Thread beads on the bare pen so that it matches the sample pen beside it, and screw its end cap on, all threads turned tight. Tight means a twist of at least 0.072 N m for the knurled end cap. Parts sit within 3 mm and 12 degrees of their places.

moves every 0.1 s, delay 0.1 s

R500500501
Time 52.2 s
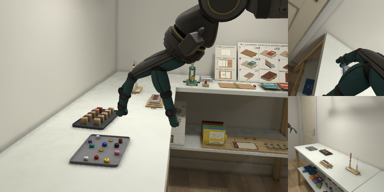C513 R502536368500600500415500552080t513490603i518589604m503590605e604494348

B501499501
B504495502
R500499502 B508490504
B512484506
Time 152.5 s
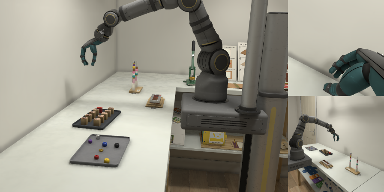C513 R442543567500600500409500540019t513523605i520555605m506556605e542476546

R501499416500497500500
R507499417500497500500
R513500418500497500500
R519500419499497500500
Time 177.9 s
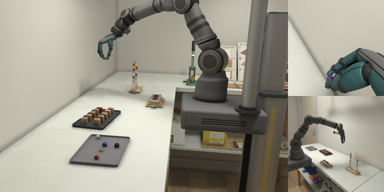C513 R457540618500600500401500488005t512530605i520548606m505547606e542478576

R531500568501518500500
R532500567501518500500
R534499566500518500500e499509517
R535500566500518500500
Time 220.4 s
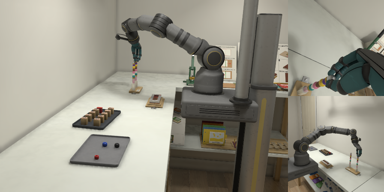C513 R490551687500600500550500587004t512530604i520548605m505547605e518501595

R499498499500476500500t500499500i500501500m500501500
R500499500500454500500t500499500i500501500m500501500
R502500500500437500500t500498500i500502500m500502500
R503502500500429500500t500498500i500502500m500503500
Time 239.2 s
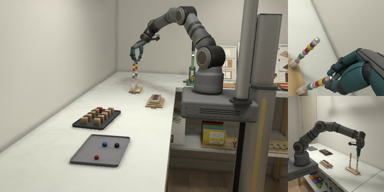C513 R491550687500600500407500463006t513528605i521547606m505547606e550489632

R501500497499524500500t501510496i498497498m500498497
R500500496500542500500t502516494i498496497m500496496
R499500497500557500500i499495498m499494497
R500500498500566500500t502512496i499494498
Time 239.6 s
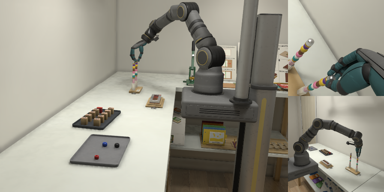C513 R491551686501600500400501499004t513531604i520548605m505548605e552482624

R500499499500569500500
R500500499500568500500i498493497
R498500500500566500500
R497500500501565501500
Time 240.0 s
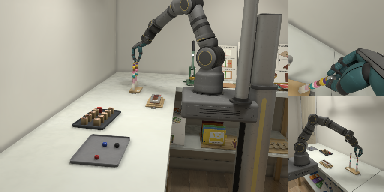C513 R491551686502600498426502567004t513531604i520547605m504547605e552476610

R496500501502565501500e452514456
R497499502502567500500e441527456
R497498502503569499500
R497497502503570499500
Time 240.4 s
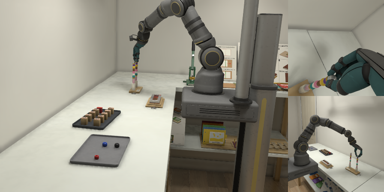C513 R490551687500600497498503600004t513530604i520547605m504547605e536482598

R496497501503568498500
R497498500502550499500
hold
R500500499501512499500
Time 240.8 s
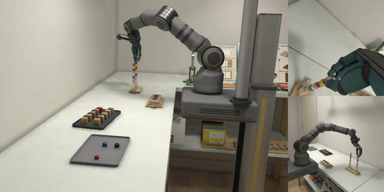C513 R490551687499600500547500589004t513530604i520547605m504547605e523495597

hold
hold
hold
Rt501509497i499496499m500496498
R500500500500495500500t500503499i500499499m500499499
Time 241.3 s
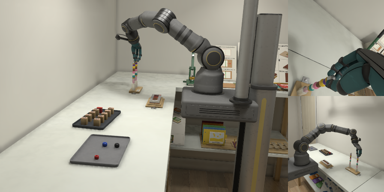C513 R490551687500600500550500587004t513530604i520547605m504547605e522496597

R501499500500476500500t500499500i500501500m500501500
R501500500499454500500t500499500i500501500m500501500
R502500500499437500500t500498500i500502500m500502500
R502501499500429500500t500498500i500502500m500502500
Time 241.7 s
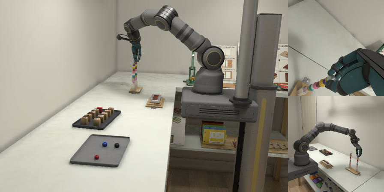C513 R490551687500600499523501597007t512529604i520549605m504549605e529487595

R501501499501429501500t500496500i500504500m500504500
R501499499501431501500
R500495501502433501500t500498500
R500493502502434502500m500502500
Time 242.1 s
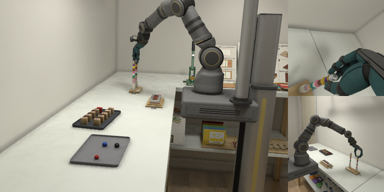C513 R490552686502600498449503586015t512525604i520553605m504552605e548476607

R499493502502432502500
R499495502501429503500m501501500
R498496502500426503500
R499497503499425503500
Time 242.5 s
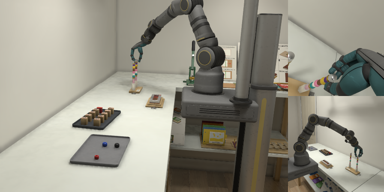C513 R490551686503600501402503519016t512525604i520554605m505554605e554479620

R500498502499435502500t500505500i500495500m500495500
R501499501498457502500m500495500
Ri500495500m500495500
R501500500t500504500i500495500m500495500
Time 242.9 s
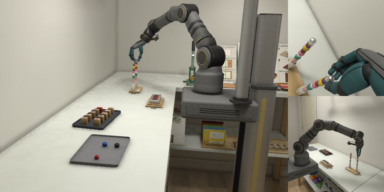C513 R490550687501600501406501465009t512528604i520550605m505550605e551488632

R501500500500502500500t500499500i499500500m500495500
R502500499500511500500t500502499i499498499m500499499
R501500497500524500500t501508497i499497498m500498498
R501500497500542500500t501512497i499495499m500498498
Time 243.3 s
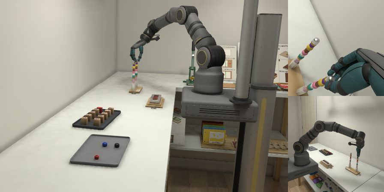C513 R491550687500600500405500468007t512528605i520549605m505547605e552486631

R500500498500557500500m500497498
R499499498500566500500i499495498m500496498
R500500499500568500500t502510496i499494497m499494497
R499500499500567500500t502512495i499494497
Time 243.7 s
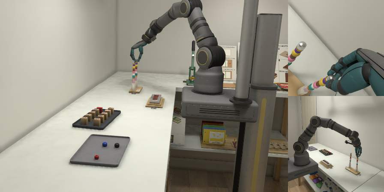C513 R491551686501600499404502526005t512530604i520548605m506548605e554477617

R499500500501565501500e481493458
R497500500501564501500
R497500501501564501500t502511496
R497499502502566500500
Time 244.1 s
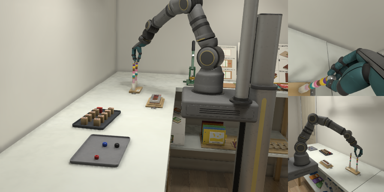C513 R491551686501600497452503588004t512531604i520548605m505547604e547476605

R497497502503568499500
R496497502503570499500
R496497501503569498500
R497498500502552499500
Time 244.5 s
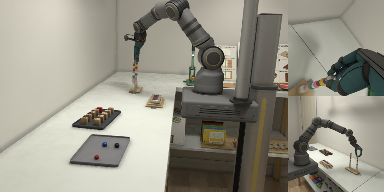C513 R490551687499600498515502599004t512531604i520548605m505547604e528488597

R498499499502531498500
hold
hold
hold
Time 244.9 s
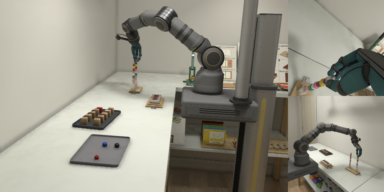C513 R490551687500600500549500587004t512531604i520548605m505547604e523495598

hold
Rt501509497m500496498
R500499500500496500500t500504499i500498499m500498499
R501499500500476501500t500499500i500501500m500501500
R501500500500454501500t500499500i500501500m500501500
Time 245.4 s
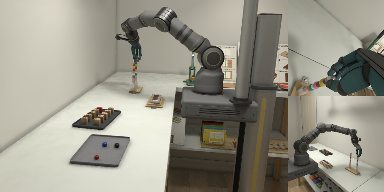C513 R490551687501600500547500588005t512530604i521548605m505548605e524493597

R502500500499437500500t500498500i500502500m500502500
R501502499500429500500t500498500i500502500m500502500
R501501499500430500500t500498500i500503500m500503500
R501499499501432501500i500502500
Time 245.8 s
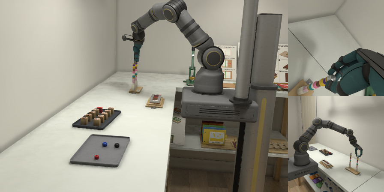C513 R490552687501600498484502599010t512527604i521551605m505550605e540479601

R500495500502435501500
R500494502502435502500
R499494502502433502500m500501500
R499495503500430503500
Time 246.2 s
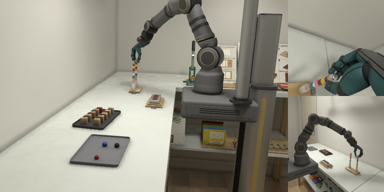C513 R491552686503600499423503564012t512527604i521553605m505552605e553476613

R498496502499427503500
R498497502499425503500t500499500i500501500m500501500
R499498501499433503500t501503501i499497501m501497501
R501499501499454502500
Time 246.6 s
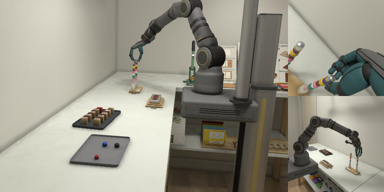C513 R490551687502600501401502490013t512526604i521553605m505553605e553484629

Rt500504500i500495500m501496500
R501500500t500506500i500493500m500494500
R501500499499501500500t500501500i500498500m500494500
R502500498499510500500t500503499i499498499m500499499
